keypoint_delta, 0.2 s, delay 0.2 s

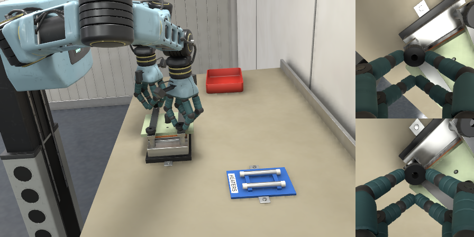R -20 426 887, 0 100 0, -71 0 71, 22, tips 19 -18 131, 19 20 131, -19 6 126, -19 -6 126. L -123 427 1037, -1 100 0, 80 1 -60, 22, tips 18 19 130, 19 -20 131, -19 -5 126, -19 7 126. Base. Camera 530, -4 42 91, 100 9 0

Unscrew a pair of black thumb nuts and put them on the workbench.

R480499505497501539505501461t500515494i499475489m500491496r500507496 L519499500492500536512500460t500484494i500525489m500509496r500490494 B500500500
